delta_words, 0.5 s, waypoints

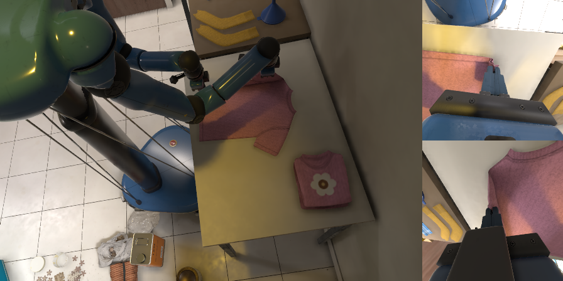R 71 1005 765, 0 95 31, 1 31 -95, 3. L -195 1062 758, 3 98 18, -1 -18 98, 3. Base. Camera 1108, -13 89 43, 99 14 0

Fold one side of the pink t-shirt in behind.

R right 1 down 12 near 64 tipaway 7 close 2 L down 2 near 19 tipaway 4 tipright 1 close 3 B500500500
